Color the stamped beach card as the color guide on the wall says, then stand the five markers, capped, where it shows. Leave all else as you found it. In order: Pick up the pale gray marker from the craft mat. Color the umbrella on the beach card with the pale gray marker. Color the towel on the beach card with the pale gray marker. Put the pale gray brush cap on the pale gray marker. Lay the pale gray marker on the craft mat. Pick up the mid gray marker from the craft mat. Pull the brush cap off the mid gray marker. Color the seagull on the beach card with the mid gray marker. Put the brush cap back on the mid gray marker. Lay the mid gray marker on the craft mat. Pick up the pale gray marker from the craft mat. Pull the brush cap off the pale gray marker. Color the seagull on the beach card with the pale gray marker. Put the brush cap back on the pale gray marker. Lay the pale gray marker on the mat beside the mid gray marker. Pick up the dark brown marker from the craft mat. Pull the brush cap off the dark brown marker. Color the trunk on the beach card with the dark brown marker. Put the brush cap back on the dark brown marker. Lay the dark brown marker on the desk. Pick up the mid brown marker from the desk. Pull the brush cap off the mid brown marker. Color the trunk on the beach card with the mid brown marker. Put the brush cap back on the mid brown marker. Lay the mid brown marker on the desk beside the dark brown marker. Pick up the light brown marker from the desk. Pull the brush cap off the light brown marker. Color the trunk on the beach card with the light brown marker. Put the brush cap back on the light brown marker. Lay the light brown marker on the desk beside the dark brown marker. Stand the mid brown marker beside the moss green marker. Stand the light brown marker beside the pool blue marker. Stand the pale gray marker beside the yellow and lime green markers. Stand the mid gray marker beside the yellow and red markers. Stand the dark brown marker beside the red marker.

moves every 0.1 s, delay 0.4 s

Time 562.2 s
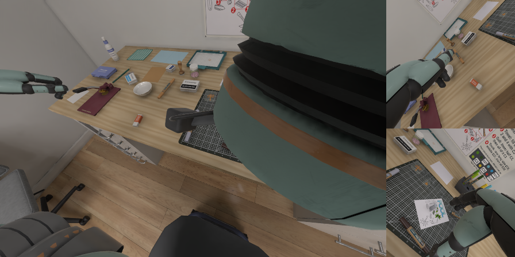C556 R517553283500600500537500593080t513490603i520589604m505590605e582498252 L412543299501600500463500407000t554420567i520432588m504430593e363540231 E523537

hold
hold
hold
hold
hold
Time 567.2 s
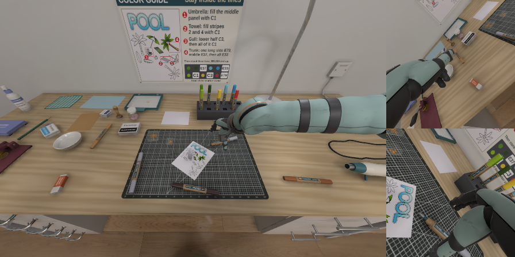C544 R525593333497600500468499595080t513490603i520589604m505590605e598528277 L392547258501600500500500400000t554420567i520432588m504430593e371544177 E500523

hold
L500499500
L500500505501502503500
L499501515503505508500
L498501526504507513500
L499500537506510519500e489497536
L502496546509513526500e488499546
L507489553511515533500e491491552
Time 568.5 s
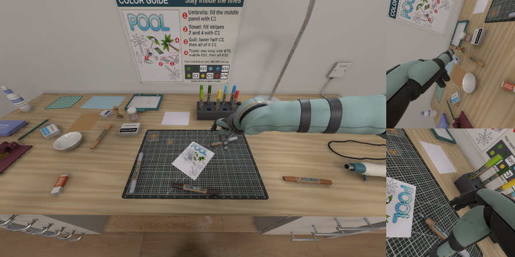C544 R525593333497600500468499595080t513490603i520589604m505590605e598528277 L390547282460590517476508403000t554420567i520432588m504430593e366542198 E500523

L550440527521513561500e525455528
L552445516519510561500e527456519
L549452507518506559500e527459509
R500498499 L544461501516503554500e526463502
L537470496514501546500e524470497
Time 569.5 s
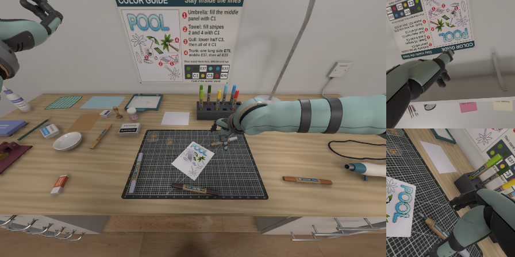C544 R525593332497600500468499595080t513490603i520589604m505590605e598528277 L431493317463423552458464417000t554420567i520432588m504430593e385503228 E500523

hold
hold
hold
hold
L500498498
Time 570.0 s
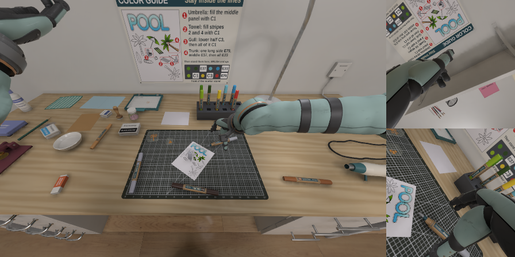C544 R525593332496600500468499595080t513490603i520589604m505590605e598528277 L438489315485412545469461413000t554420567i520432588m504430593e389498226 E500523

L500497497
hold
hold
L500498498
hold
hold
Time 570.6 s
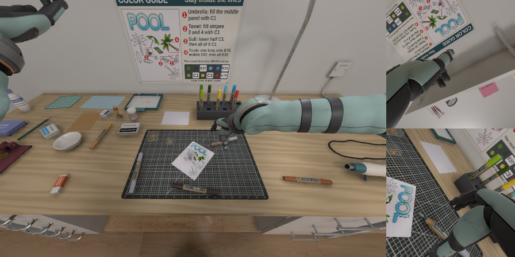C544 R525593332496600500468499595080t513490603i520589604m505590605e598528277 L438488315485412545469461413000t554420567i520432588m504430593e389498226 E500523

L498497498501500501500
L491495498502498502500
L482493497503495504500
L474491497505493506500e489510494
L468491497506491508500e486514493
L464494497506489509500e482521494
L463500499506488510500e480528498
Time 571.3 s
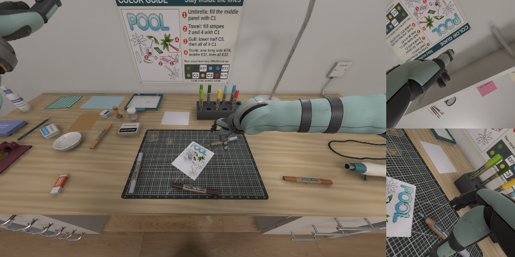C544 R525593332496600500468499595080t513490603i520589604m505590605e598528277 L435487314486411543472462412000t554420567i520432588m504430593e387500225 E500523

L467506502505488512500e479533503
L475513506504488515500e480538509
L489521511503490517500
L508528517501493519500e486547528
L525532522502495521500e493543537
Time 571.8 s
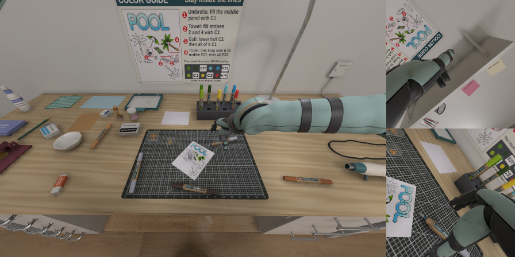C544 R525593332496600500468499595080t513490603i520589604m505590605e598528277 L418486314496405531495469405000t554420567i520432588m504430593e377511222 E500523

L542535525503498523500e502539546
L553539525504499523500e509534549
L563540521506501523500e517526551
L573539514507503525500e523517550
L575541510505505524500e528510547
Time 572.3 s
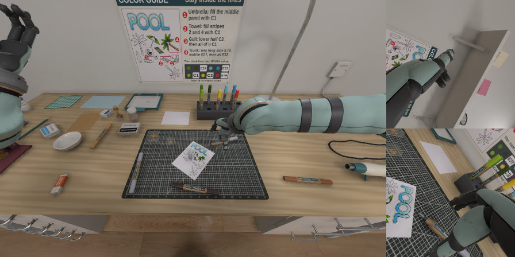C544 R525593332497600500468499595080t513490603i520589604m505590605e598528277 L422500324527407526519478404000t554420567i520432588m504430593e370532232 E500523

L571544508503506522500e531504543
L564542503503507521500e530499536
L556538498504507520500e528497530
L547533495504506518500e526495524
L537527493504505515500e521495518
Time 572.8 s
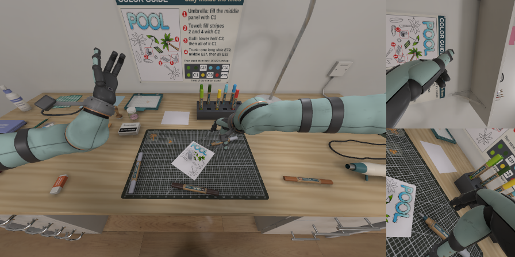C544 R525593332497600500468499595080t513490603i520589604m505590605e598528276 L461524333565425514519498402000t554420567i520432588m504430593e380544259 E500523

L526519493503504511500e517495513
L516512495502502507500e510497508
L507504497501501504500e506498504
hold
hold
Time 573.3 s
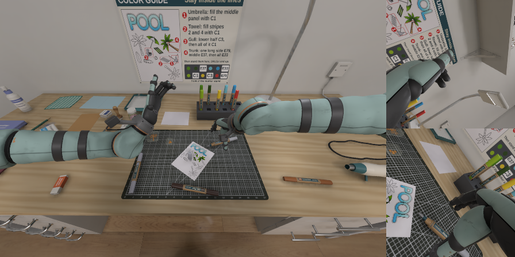C544 R525593332496600500468499595080t513490603i520589604m505590605e598528276 L488543331586448501507511401000t554420567i520432588m504430593e394543274 E500523

hold
hold
hold
L500498500
hold
hold
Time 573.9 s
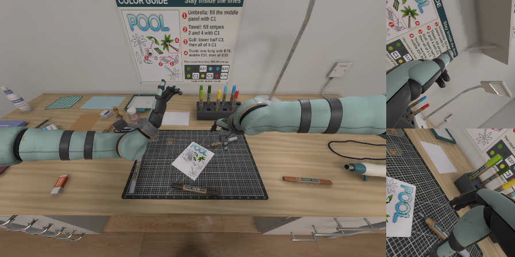C544 R525593332496600500468499595080t513490603i520589604m505590605e598528277 L492547330589455498504513401000t554420567i520432588m504430593e397542277 E500523

hold
R500496502500499499500t500505501i500492501m500494500 L501500500501499500500i499509495m500509495
R500495505500498498500t500511501i500486501m500489500 L501501501t499499500i499506496m500507496
R499495506500499498500t500512501i500486501m500488500 L501502502501499500500t498499499i499507496m500508496
R499496506500500498500t500513500i500489500m500488500 L501502502501499500500t497498499i500507496m500508495
R499498503t500511500i500489500m500488500 L501501501501499500500t497498499i500508495m500509494
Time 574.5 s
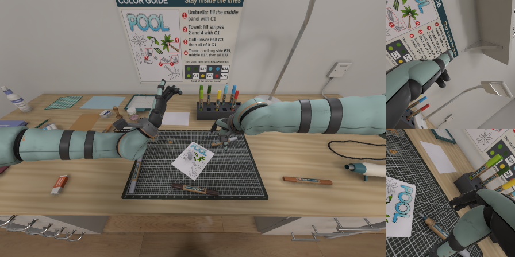C544 R525593332497600500467499595080t513490603i520589604m505589605e598528277 L492547330589455498504513401000t554420567i520432588m504430593e397542277 E500523

Rt500512500i500489500m500488500 Lt502501500i500502499m500502499
Rt500512500i500494500m500488500 L500498499m500498502
Rt500504500i500495500m500495500 Li500498502
Rt500503500m500496500
Rt500499500i500498500m500499500
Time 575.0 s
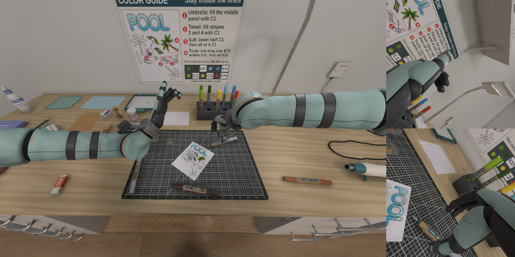C544 R525592335500600500466500594050t513507605i520569606m505571605e596527278 L493549332589454499506515401000t551418567i519445580m504444584e398543278 E500523

R500499499t501513498i500493499m500493498
R500502499t500501500i500498500m500499500
R499507500t501515497i499493498m500493498
R498515500t499497501i500503500m500502501
R497521500
R497520500t499493501
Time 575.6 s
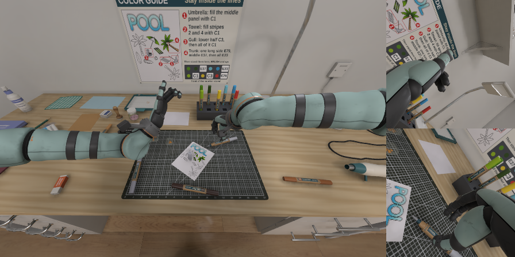C544 R525592335500600500466500594033t513516604i520561606m505562605e596527278 L492549332589454499506515401000t554420567i519443582m504441587e398543278 E500523

R499515500501501500500
R500511499
R500508498
R500503499
R500500499
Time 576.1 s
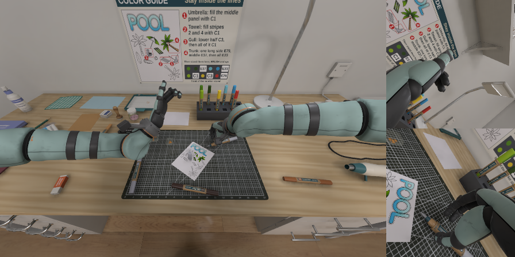C544 R524600336500600500466500594028t513519605i520560605m505560605e594533280 L493549332589455499506515401000t554420567i519443582m504441587e398543278 E500523

hold
hold
Rt500506500i500496500m500495500
hold
Ri500496500m500495500
Rt501505500i500496500m500495500
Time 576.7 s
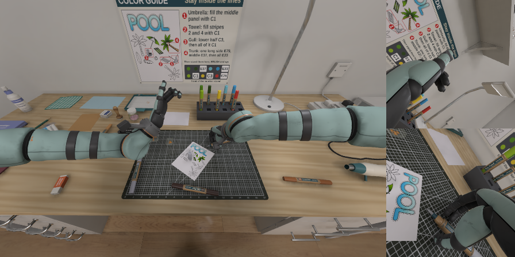C544 R523605336500600500467500594031t512517604i520561605m505561605e594535281 L492549332589454499506515401000t554420567i519443582m504441587e398543278 E500523

Rt500505500i500496500m500495500
Rt500505500i500495500m500495500
Rt500506500i500495500m500495500
Rt500507500i500495500m500495500
Rt500508499i500495500m500494500
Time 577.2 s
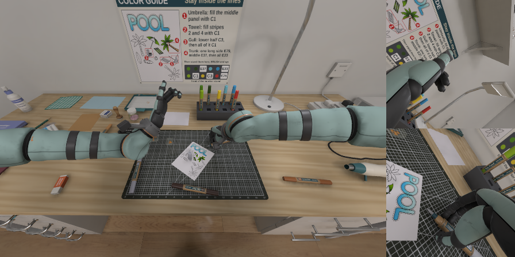C544 R523605336500600500467500594022t512521605i520556605m505555605e594535281 L492549332589454499506515401000t554420567i519443582m504441587e398543278 E500523

Rt501503499i500495500m500500499
Rt501505499i500498500m500498499
Rt501511497i499498499m500496498
Rt501517495i499496498m500492497
Rt502521493i499493497m499491496
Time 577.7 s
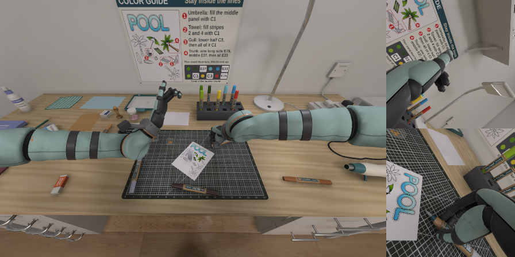C544 R523605336500600500467500594013t512524606i520550605m505549606e594535281 L493549332589454499506515401000t554420567i519443582m504441587e398544278 E500523

hold
Rt502519494
hold
hold
R500496499 L500499499500497500500
R500491499 L500500499500494500500
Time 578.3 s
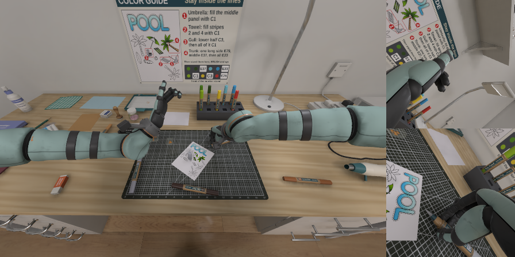C544 R523605336500600500467500594011t512526605i520549605m505549606e594535281 L493549332589454499506515401000t554420567i519443582m504441587e398543278 E500523

R500481499 L499500498500491500500
R501473499500499501500 L499499497500488499500
R502469501501498507500 L499499497500489500500
R503469504502496513500 L500501498500492500500
R505474506502495517500
R506478507502495519500 L500499500500499500500
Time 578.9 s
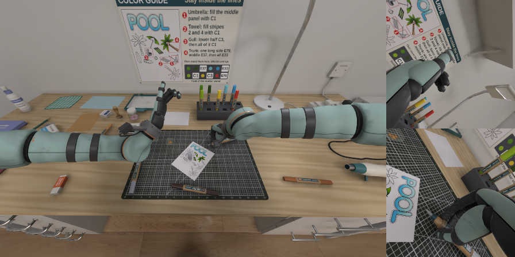C544 R523601336500600500467500594011t513526605i520549605m505549606e594533280 L492549332589455506514515402000t554420567i519443582m504441587e398544277 E500523

R506479507502495520500
R505479506502495520500 L500498499
R503479505501496520500
R502479505500496520500
R500479505500497520500
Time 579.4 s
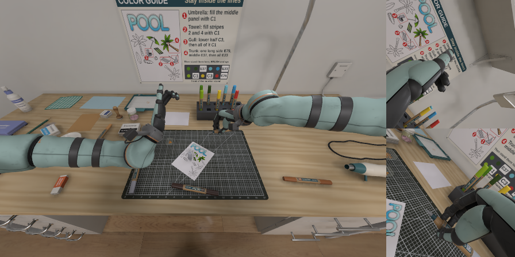C544 R524587339475597502462488592010t513526605i520549605m505549606e604532274 L492550332587454517527515405000t554420567i519443582m504441587e399547278 E500523

R499480504499498520500
R498480502497498520500
R496479501496499520500
R494479500496501520500
R492480498495502520500
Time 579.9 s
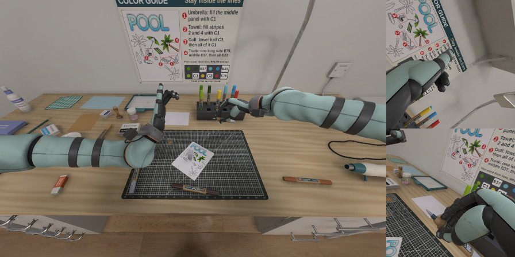C544 R525575343441581500463472588010t513526605i520549605m505549606e611539269 L492550332587454517526514405000t554420567i519443582m504441587e399547278 E500523

R489480496494504519500
R487480495493505518500t501518494i498492497m500491496
R485481493493507517500
R482482491492509516500
R480483489492511515500
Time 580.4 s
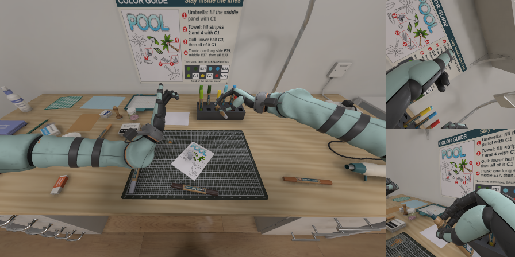C544 R522563344415552496475467591010t513526605i520549605m505549606e612552268 L492550332587454517526514405000t554420567i519443582m504441587e399547278 E500523

R479483488493512514500e490464507
R479484487493514513500e485469509
R479487486493516511500e482475511
R478487485494517509500
R477489484494518508500
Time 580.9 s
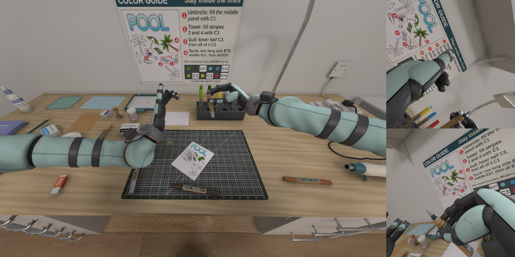C544 R513553341403523505499476597010t512526605i520549605m505549606e611543269 L492550332587454517526515405000t554420567i519443582m504441587e399547278 E500523

R476490484495518507500
R478491485496518506500
R481492486497515505500
R485494489498512504500
R490495492499508503500
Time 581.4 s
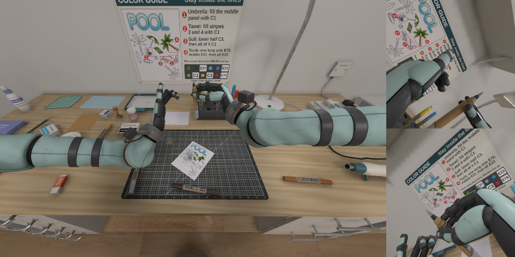C544 R503546335405506529529489595010t512526605i520549605m506549606e601529275 L492549332587454517526514405000t554420567i519443582m504441587e399547278 E500523

R494496495499505502500
R498497497
hold
hold
hold
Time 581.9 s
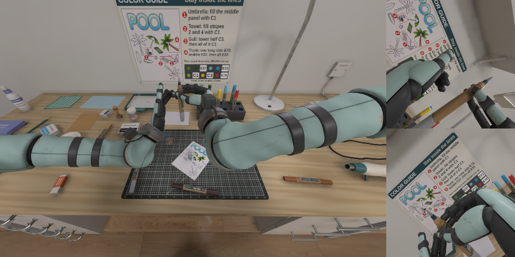C544 R492542328416500555555499584010t512526605i520549605m506549606e585523282 L492549332587454517526514405000t554420567i519443582m504441587e399547278 E500523

L503499497
L507499495
L512499494500500501500
L517499492e512501508
L517499492e513501508
L515499494
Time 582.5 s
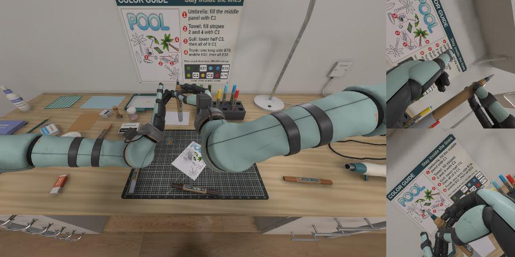C544 R492542328418500557557500582010t512526605i520549605m506549606e583523283 L492549332587454517527514405000t554420567i519443582m504441587e399547278 E500523

L511498495
L507499496
hold
L501499498
Li500505496m500505495
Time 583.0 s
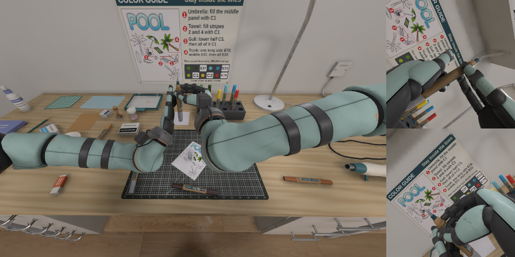C544 R492542328418500557557500582010t512526605i520549605m506549606e583523283 L499550329588455517526515405000t554420567i519443582m504441587e404548281 E500523

L501498499i500508492m500509491
Li500507492m500508491
Li500506492m500507491
Li500505491m500506491
Li500505491m500506490
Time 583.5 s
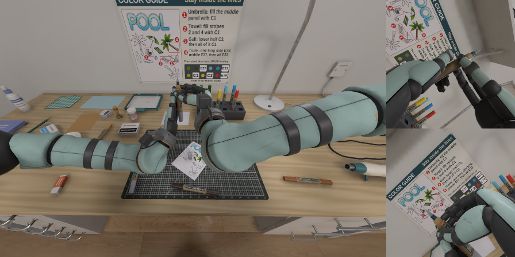C544 R492542328418500557557500582010t512526605i520549605m506549606e583523283 L502550328588455517526515405000t554420567i519446580m504443585e406548282 E500523

Li500505491m500506490
Lm500505490
Li500500501m500502495
Lt499499500i500500499m500500499
Lt498499500i500500498m500500498
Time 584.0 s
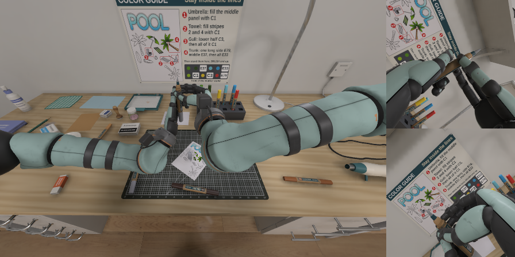C544 R492542328418500557557500582010t512526605i520549605m506549606e583523283 L502550328588455517526515405000t554420567i519454567m504454571e406548282 E500523

Lt495498499
Li500501497
Lt495498499i500501497m500500497
Lt496498499m500500497
Li500500497m500500497
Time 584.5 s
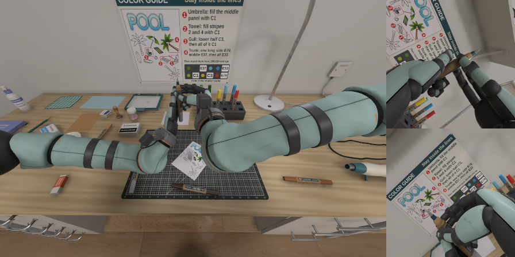C544 R492542328418500557557500582010t512526605i520549605m506549606e583523283 L502550328588455517526515405000t553419567i519457563m504458562e406548282 E500523

Li500500497m500500497
Li500500497m500500497
Lt499500500i500500497m500500497
Li500500496m500500496
hold
hold
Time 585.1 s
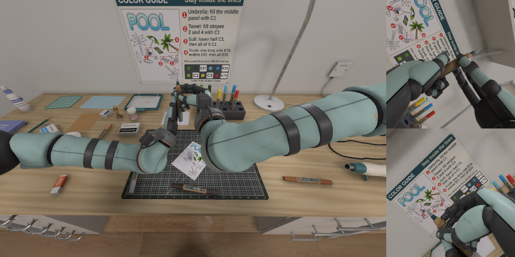C544 R492542328418500557557500582010t512526605i520549605m506549606e583523283 L502550328588455517526515405000t546416565i519459559m504458557e406548282 E500523

Li500500496m500499497
Lm500499496
Li500499495m500499496
Lm500498495
Li501499495m500498495
